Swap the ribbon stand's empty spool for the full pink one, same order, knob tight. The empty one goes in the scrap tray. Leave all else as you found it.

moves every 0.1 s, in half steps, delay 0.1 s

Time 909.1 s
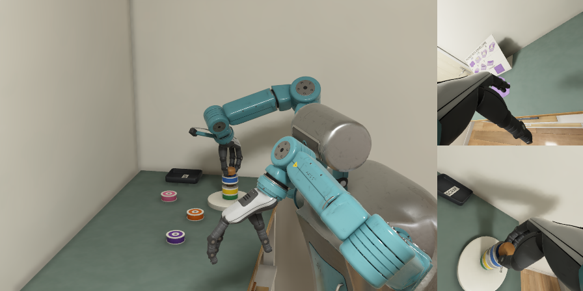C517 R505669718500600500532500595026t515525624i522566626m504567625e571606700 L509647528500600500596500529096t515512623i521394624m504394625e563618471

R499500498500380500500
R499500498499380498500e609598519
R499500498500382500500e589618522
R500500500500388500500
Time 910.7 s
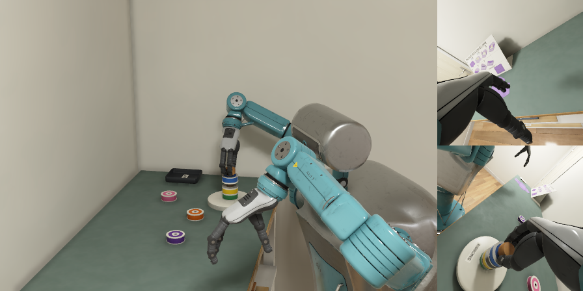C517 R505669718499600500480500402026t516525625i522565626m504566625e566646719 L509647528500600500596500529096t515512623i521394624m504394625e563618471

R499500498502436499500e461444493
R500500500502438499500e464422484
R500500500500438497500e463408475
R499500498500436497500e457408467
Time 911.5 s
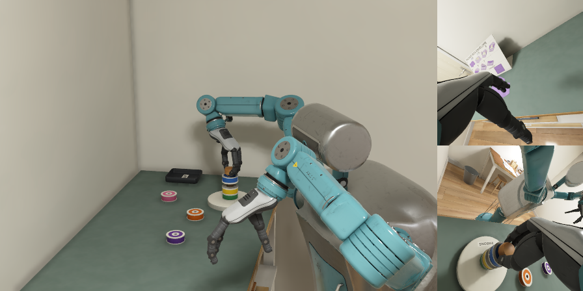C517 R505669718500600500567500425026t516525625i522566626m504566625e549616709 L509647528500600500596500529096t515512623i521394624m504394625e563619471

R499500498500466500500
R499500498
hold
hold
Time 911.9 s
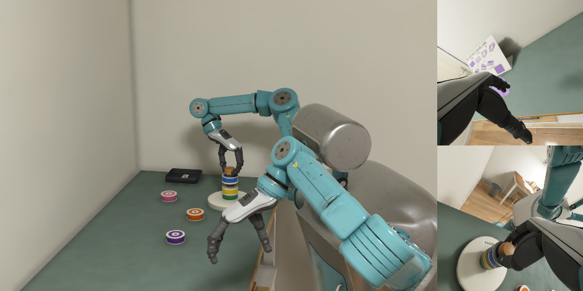C517 R505669718500600500581500441026t516525625i522566626m504566625e548614707 L509647528500600500596500529096t515512623i521394624m504394625e563619471

R499500498500506500500t501518495i499489496m500495498
R499500498500516500500t500504499i500497499m500499499e500494497
R499500498500538500500t500499500i500501500m500501500
R500500497500562500500t500498500i500501500m500501500
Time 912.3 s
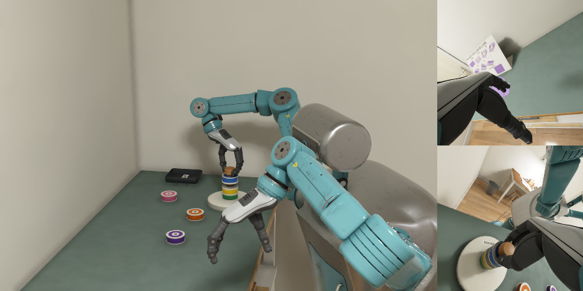C517 R505669718500600500572500431028t516523625i523567626m504567625e548613707 L509647528500600500596500529096t515512623i521394624m504394625e563618471

R499500498500588500500t500498500i500502500m500502500
R500500500500610500500t500498500i500502500m500502500e567526519
R500500500500620500500t500494500i499507500m500507500e597550529
R502500499500620500500t500496500m500506500e612562526
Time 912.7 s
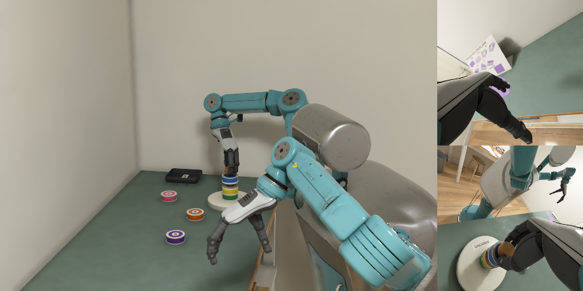C517 R505669718499600501508501400035t516520625i522570626m504570625e561618710 L509647528500600500596500529096t515512623i521394624m504394625e563619471

R502500499499622498500e614562512
R499500498498622501500t499500499i499501499e613564501
R497500500498622501500t499501500e606564491
R499498498498620501500e594562485
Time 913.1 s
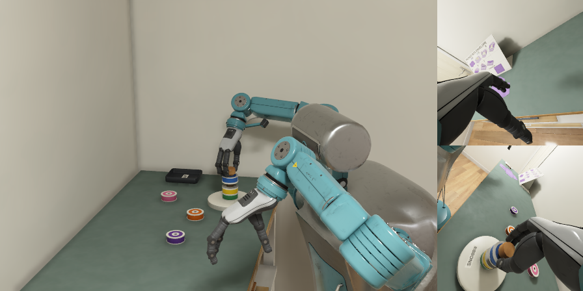C517 R505669718500600501429501430041t515518624i521575625m504575625e584631711 L509647528500600500596500529096t515512623i521394624m504394625e563618471

R499498498498618501500e577552480
R497498500498614501500e559518473
R498498501500608500500e538508478
R500498500500604500500e519506489
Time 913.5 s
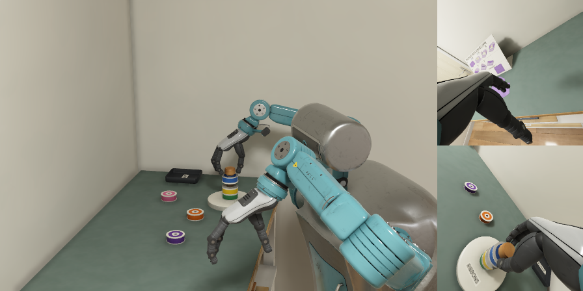C517 R505669717501600500400501504041t515519625i521575625m504575625e597637706 L509647528500600500596500529096t515512623i521394624m504394625e563618471

R498500501498604501500e498506504
R500500503498608501500e472508520
R498500504500612500500e450482523
R497498502501618502500
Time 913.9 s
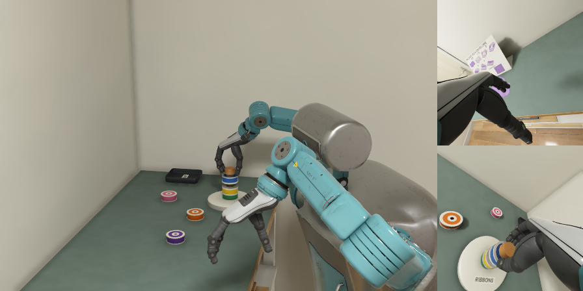C517 R505669718501600499431501572041t515519625i521575625m504575625e593637709 L509647529500600500596500529096t515512623i521394624m504394625e563619471

R498500501500620500500e413422512
R501500502500622500500
R500502503500622500500
R500502500500618500500
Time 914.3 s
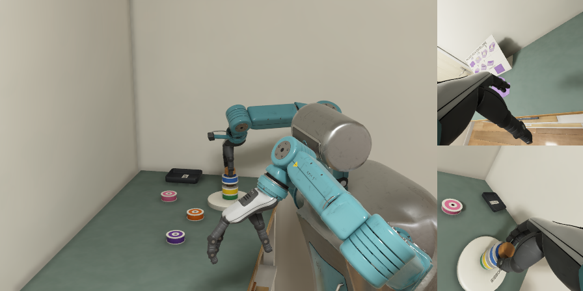C517 R505669718500600499510501599041t515519625i521575625m504575625e573622711 L509647528500600500596500529096t515512623i521394624m504394625e563618471

R501500502500612500500e409440479
R504500502502612499500e418404443
R503498500502614499500e418410436
R499500498500618500500e419438445
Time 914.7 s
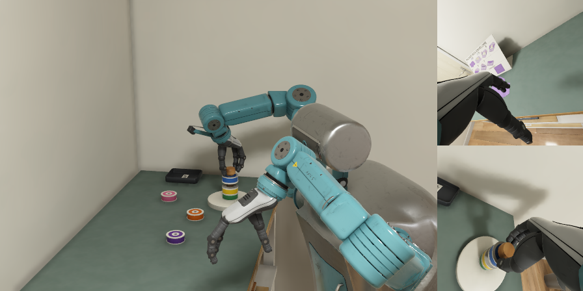C517 R505669718500600500580500560041t515519625i521575625m504575625e555607703 L509647528500600500596500529096t515512623i521394624m504394625e563618471

R500502500501618502500e430470464
R500500500502604499500e444480469
R502500499500586500500e454482469
R502500499500560500500e462480468
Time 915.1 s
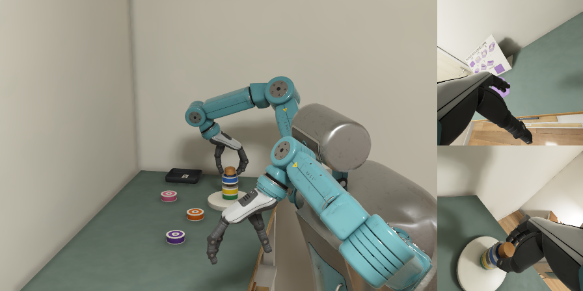C517 R505669718500600500599500489041t515519625i521575625m504575625e542602695 L509647528500600500596500529096t515512623i521394624m504394625e563618471

R500500500501536502500e473484472
R499500498500518500500
R500500500
hold
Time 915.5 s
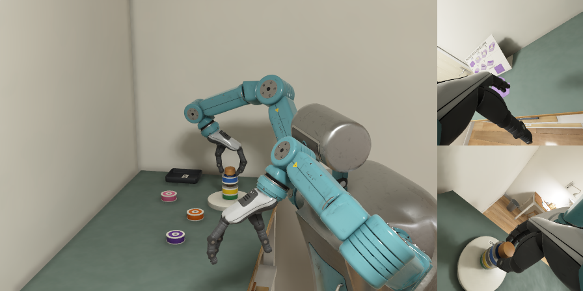C517 R505669718500600500596500471041t515519625i521575625m504575625e539600692 L509647528500600500596500529096t515512623i521394624m504394625e563619471

hold
hold
R499500498500498500500t500506500i500497501m500496501
R500500500500496500500
Ri500496500m500495500
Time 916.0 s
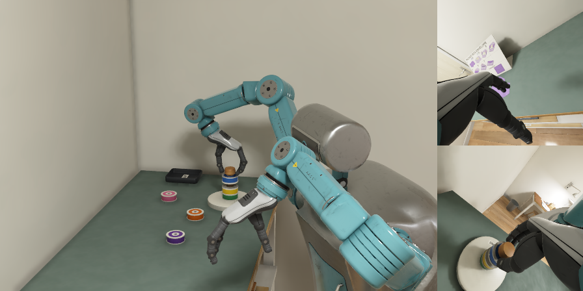C517 R505669718500600500596500472037t515521625i521574625m504573626e539600692 L509647528500600500596500529096t515512623i521394624m504394625e563619471

R500500500500498500500t500505500i500494500m500494500
R500500500500494500500t500500499i500494500m500494500
R500500500500484500500i500495500m500497500
R500500500500462500500t500508498i500496499m500498499
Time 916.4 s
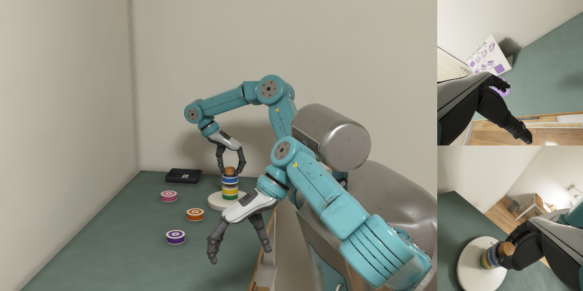C517 R505669718500600500597500476030t515523625i521569626m504568626e539599692 L509647528500600500596500529096t515512623i521394624m504394625e563619471

R498500501500438500500t501517497i500493498m500497498
R500500500500410500500t501520496i500491497m500496498e542492504
R502500499500390500500t500519495i499490497m500494498e571508528
R502500499498380501500t500519495i499489497e590528547
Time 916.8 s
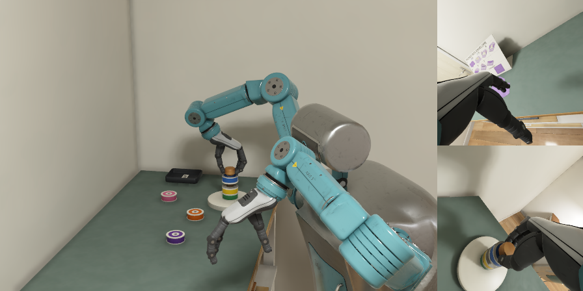C517 R505669718500600500596500527027t517526624i521568625m504568625e548599693 L509647528500600500596500529096t515512623i521394624m504394625e563618471

R502500499500378500500m500494498e598540548
R502498499500378500500
R500498500500380500500t499519494
R503498500500380500500
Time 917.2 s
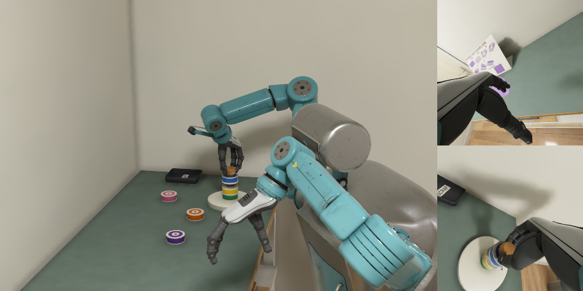C517 R505669718500600499542501591026t517526624i521568625m504567625e568606700 L509647528500600500596500529096t515512623i521394624m504394625e563619471

R503500500502378499500
R503500500502378499500
R501498502500380500500e602608519
R501500502500384500500t498518495e578620523
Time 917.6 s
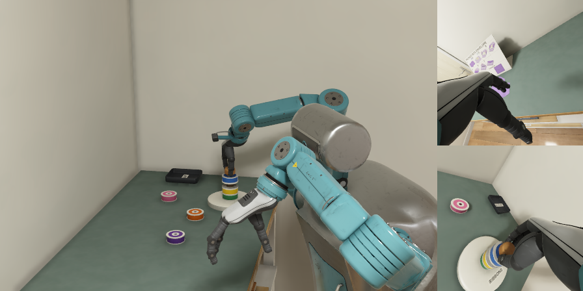C517 R505669718501600500458501591026t517526624i521568625m504567625e591622703 L509647528500600500596500529096t515512623i521394624m504394625e563618471

R502500503500390500500e547628528
R502500503500392500500e509638537
R500500503498392501500e472644544
R500500503498386501500t497518495e447612540
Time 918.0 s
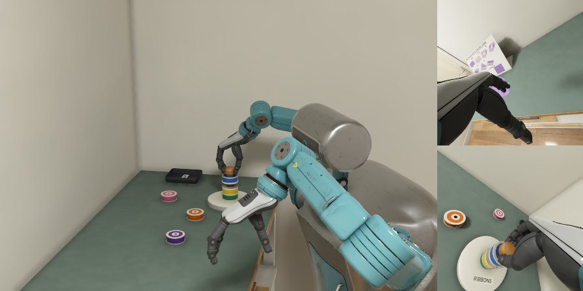C517 R505669717501600500406500534026t517526624i521568625m504567625e594650711 L509647528500600500596500529096t515512623i521394624m504394625e563618471

R500500503500382500500
R498500501500378500500
R498500501500378500500
R498500501500376500500e418472526
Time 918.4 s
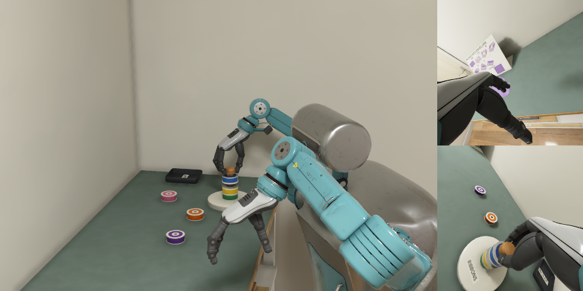C517 R505669718500600500412500452026t516526624i521568625m504568625e580658717 L509647528500600500596500529096t515512623i521394624m504394625e563619471

R498500501499376498500e424436517
R498500501499388498500e431422510
R497500500500406500500e441434503
R497500500500418500500t497518495e444444498
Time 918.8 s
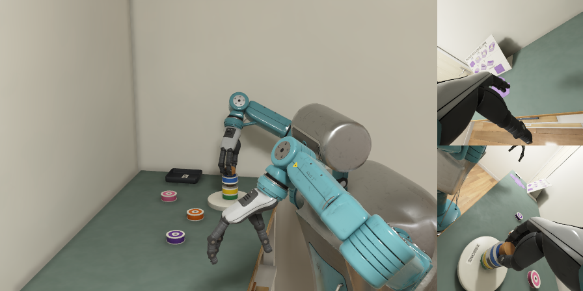C517 R506669718500600501475501403026t516526624i521568625m504568625e567645719 L509647528500600500596500529096t515512623i521394624m504394625e563618471

R497500500499424498500e451438490
R497500500499430498500e456418482
R498500497500432500500e458406471
R498500497500434500500e456410465
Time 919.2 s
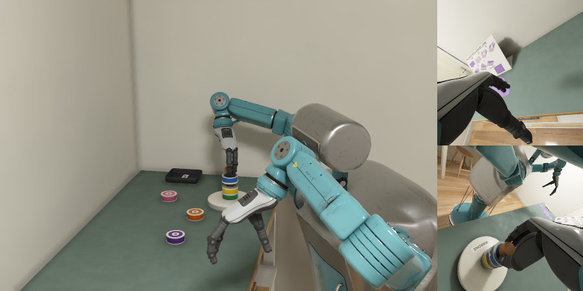C517 R506669718500600500527500404026t515526624i521568625m504568625e558629716 L509647529500600500596500529096t515512623i521394624m504394625e563618471

R496500498499432498500e451418459
R498500497497428500500e451428459
R498500497498434501500e463448465
R498500497500452500500e477470477
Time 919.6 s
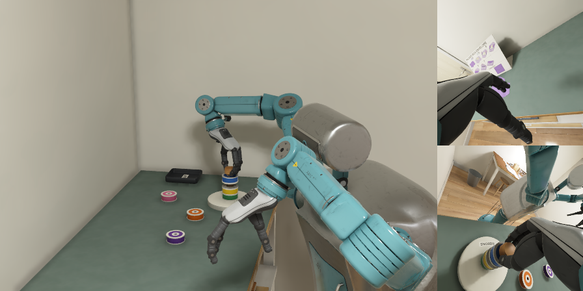C517 R506669718500600500570500428026t515526624i521567625m504568625e549615708 L509647529500600500596500529096t515512623i521394624m504394625e563618471

R498500497500474500500
hold
R499500496
hold
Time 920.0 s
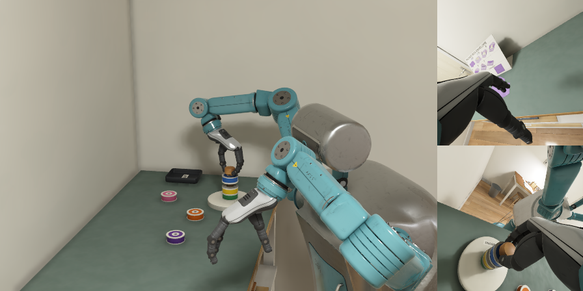C517 R505669719500600501580500441026t515526624i521567625m504568625e548614707 L509647529500600500596500529096t515512623i521394624m504394625e563618471

hold
R499500496498506501500t499510498i500495499m501497499
R499500496498516501500t500501500i500499500m500499500e500494497
R499500496500538500500t500499500i500501500m500501500
R498500497499562498500t500499500i500502500m499502500
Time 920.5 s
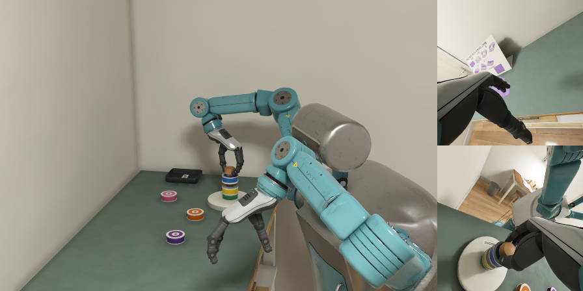C517 R506669718499600500576501435028t515524625i521568625m504568626e548613706 L509647529500600500596500529096t515512623i521394624m504394625e563618471

R499500498498588501500t500499500i500502500m500503500e536508509
R500500500500610500500t500498500i500502500m500503500e568526520
R502500499500620500500t500495500i499506500m500505500e597544527
R502500499500622500500t501495500i500505500m500504500e612556523
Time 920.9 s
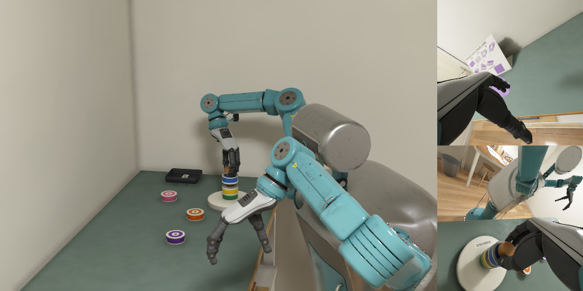C517 R505669718500600501519501402034t514522625i521571626m504571626e561618710 L509647528500600500596500529096t515512623i521394624m504394625e563618471

R502500499500622500500i500503500e617562513
R499498498498622501500t501499500e613566501
R499498498498622501500e606564491
R499500498498620501500e593560483
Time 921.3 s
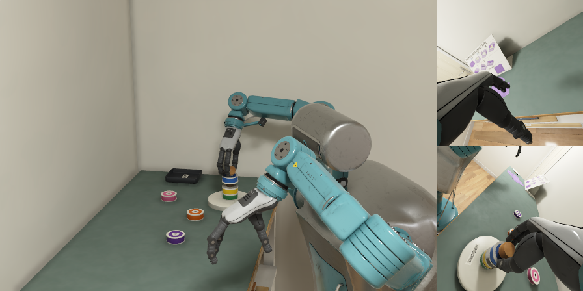C517 R505669718500600501437501423042t515518625i521575626m504575626e584631711 L509647528500600500596500529096t515512623i521394624m504394625e563618471

R500500500498614501500e575550481
R498498501498606501500e558520474
R497498500498602501500e539510479
R499500498500602500500e522512489
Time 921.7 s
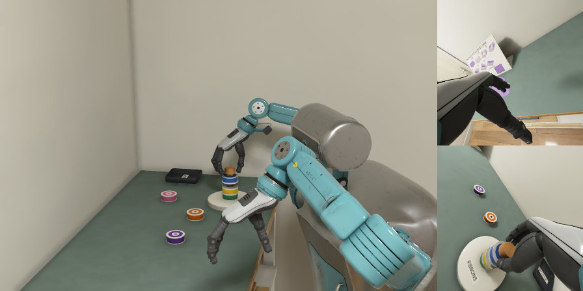C517 R505669718501600500400501492041t515518625i521575626m504575626e597637706 L509647528500600500596500529096t515512623i521394624m504394625e563618471

R498498501500602500500e503508500
R500500503500606500500e477510516
R498500504500610500500e456490524
R498498504500616503500
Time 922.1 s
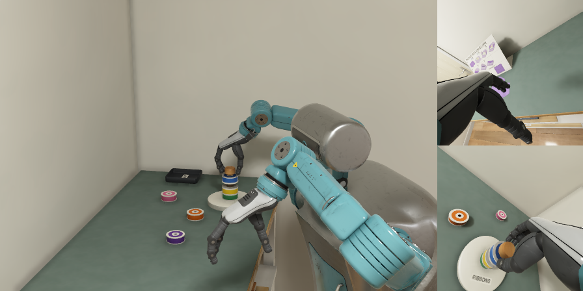C517 R505669718501600500421501561041t515518625i521575626m504575626e593638709 L509647528500600500596500529096t515512623i521394624m504394625e563619471

R500498503501622502500e419424513
R500500500500622500500
R498502501500622500500
R498502501500618500500
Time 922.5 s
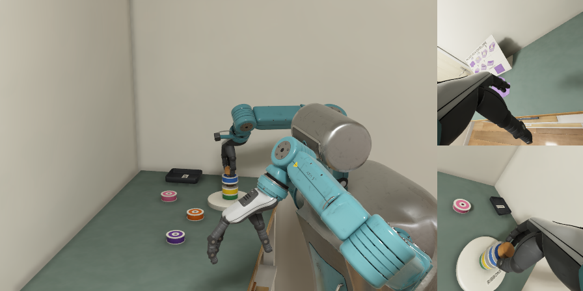C517 R505669718500600499495501600041t515518625i521575626m504575626e575623711 L509647528500600500596500529096t515512623i521394624m504394625e563618471

R501502502500614500500e408442484
R504502502500612500500e418408450
R503498500502614499500e419404435
R499498498502618499500e417432441
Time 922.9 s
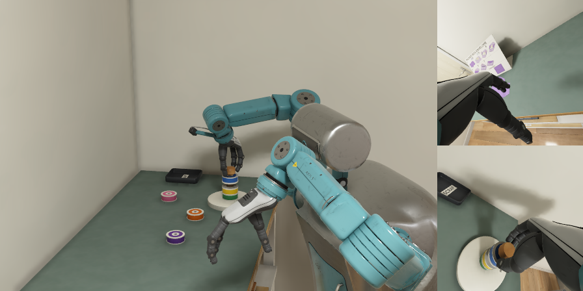C517 R506669718500600499570500571041t515518625i521575626m504575626e556608703 L509647528500600500596500529096t515512623i521394624m504394625e563618471

R499500498501620502500e426466462
R502500499500608500500e441478468
R503500500500590500500e452482470
R500500500500564500500e461482469
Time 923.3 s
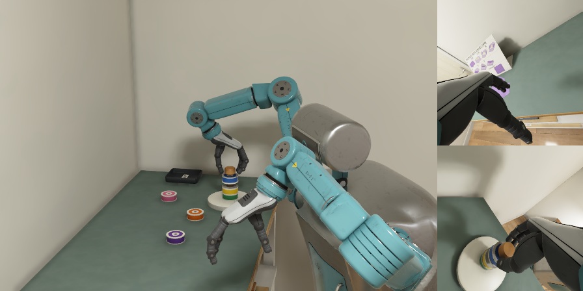C517 R506669718500600500600500499041t515518625i521575626m504575626e543602695 L509647529500600500596500529096t515512623i521394624m504394625e563618471

R499500498500540500500e470484472
R500500500500520500500
hold
hold
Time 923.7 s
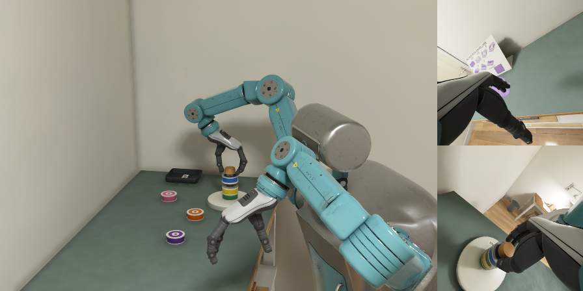C517 R505669718500600500596500472041t515518625i521575626m504575626e539600692 L509647528500600500596500529096t515512623i521394624m504394625e563618471

hold
Rt500502500i500498500m501498500
R502500499500498500500t500506500i500495500m501494500
Ri500495500
R500500500500498500500t500506500i500495500m500494500
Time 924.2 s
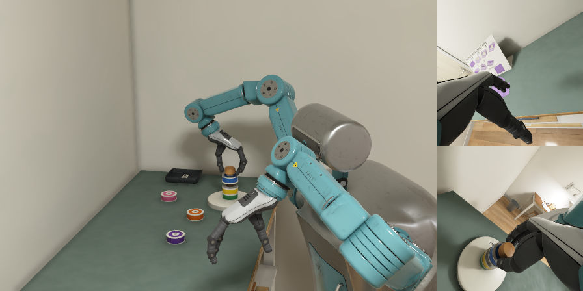C517 R506669718500600500596500473035t515521625i521572626m504571626e539600692 L509647528500600500596500529096t515512623i521394624m504394625e563618471

R500500500500492500500t500500499i500494500m500494500
R500500500500482500500i500494500m500494500
R500500500500462500500t500502499i500499499m500499499
R498500501500438500500t500511498i500496498m500498498
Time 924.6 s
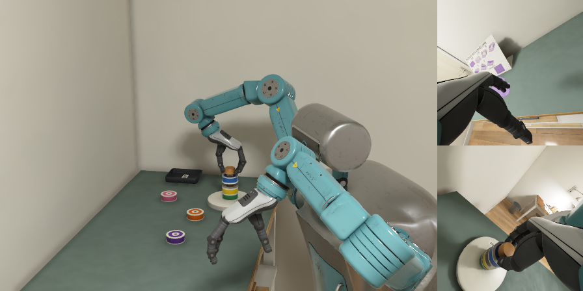C517 R506669718500600500598500482030t515522624i521567626m504566626e540599692 L509647528500600500596500529096t515512623i521394624m504394625e563618471

R498500501500410500500t501519496i499492497m500497498e541492503
R498500501500390500500t501522495i499487497m500494498e567508526
R498498501500382500500m500493498e585524540
R498498501500380500500e595540548
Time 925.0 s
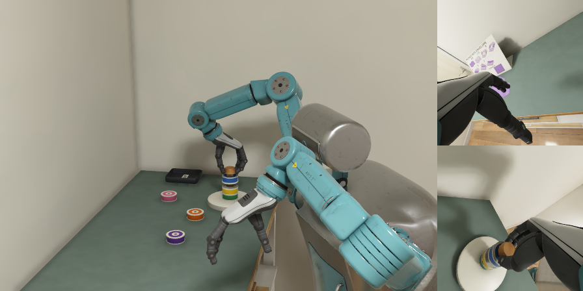C517 R505669718500600500588500548027t515525624i521568625m504567625e553600696 L509647528500600500596500529096t515512623i521394624m504394625e563618471

R498500501500380500500t501519495
R498500501501380502500i500487496
R498498501500380500500
R498500501500380500500
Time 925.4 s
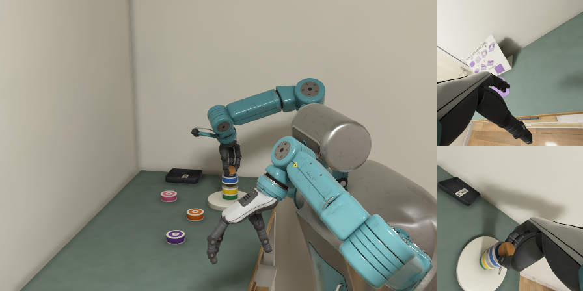C517 R505669718500600500520500598027t515525624i521567625m504566625e575609701 L509647528500600500596500529096t515512623i521394624m504394625e563618471

R500500500500380500500
R500500500500380500500e599606518
R500500500500386500500e574614521
R500500500500392500500e543614523
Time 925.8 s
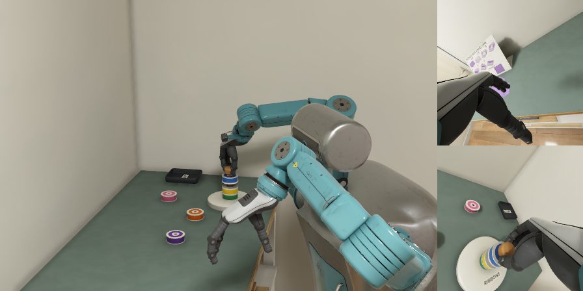C517 R505669718500600500439500579026t515525624i522567625m504566625e595629705 L509647528500600500596500529096t515512623i521394624m504394625e563618471

R500500500500394500500e507634537
R500500500500390500500e468646548
R499500498502386499500e447614543
R500500497502382499500
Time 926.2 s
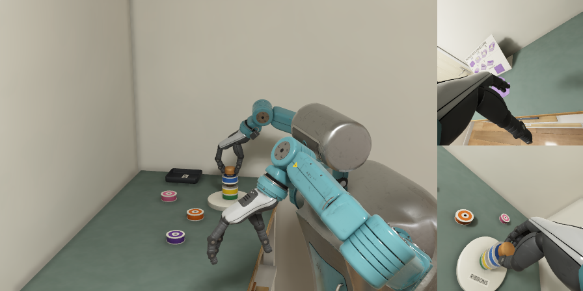C517 R505669718500600499401500514026t515525624i522567625m504566625e591655713 L509647528500600500596500529096t515512623i521394624m504394625e563619471

R502500499502378499500
R502500499500378500500
R502500499502378499500e420474525
R502500499502378499500e428436516
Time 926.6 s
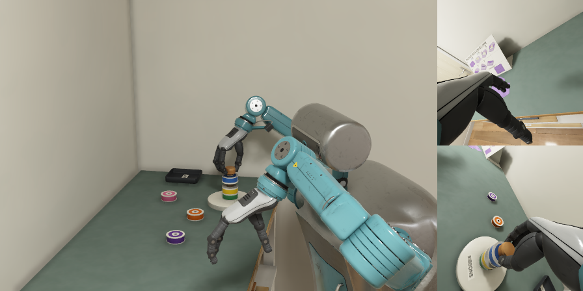C517 R505668718499600500425499434026t515525624i522567625m504566625e576656718 L509647528500600500596500529096t515512623i521394624m504394625e563618471

R502500499500388497500e433422509
R502500499499406498500e442432502
R502500499500420500500e447444498
R503500500501428502500e457438491
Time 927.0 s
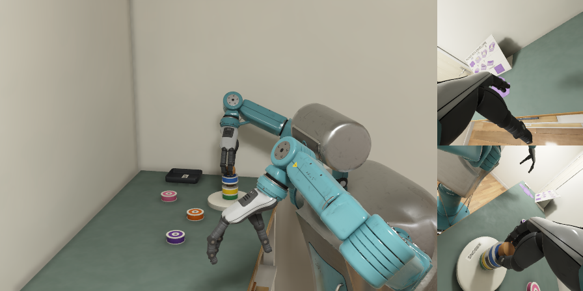C517 R505668718500600499490499401026t515525624i522567625m504566625e564642719 L509647528500600500596500529096t515512623i521394624m504394625e563618471

R503500500502432499500e462420481
R500500500502434499500e460408472
R500500500502436499500e459408466
R501500502500434500500e457416460
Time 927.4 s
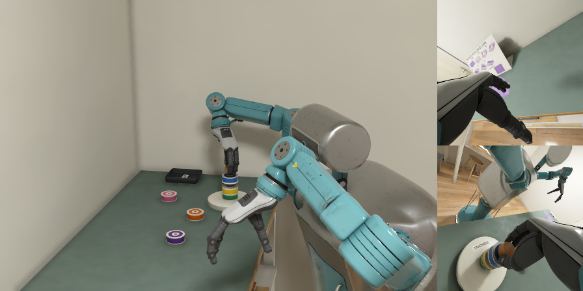C517 R505668718500600500538500407026t515525624i522567625m504566625e555625714 L509647528500600500596500529096t515512623i521394624m504394625e563618471

R501500502500428500500t502514497i499491498m501497499e454426456
R501500502500432500500t502516496i499490497m501496498e463446462
R500500500500452500500t502514497e478468476
R501500502500472500500i499491498m500496499
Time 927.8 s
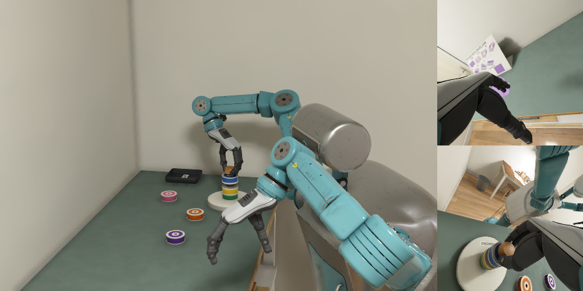C517 R505668718500600500576500435027t515525624i522567625m504566625e548614707 L509647528500600500596500529096t515512623i521394624m504394625e563618471

hold
Ri499490498
Rt502517496i499488497m501495498
Rt502519495i499487496
Rt502516496i499489497
R500500500500506500500t500506499i500496499m500498500
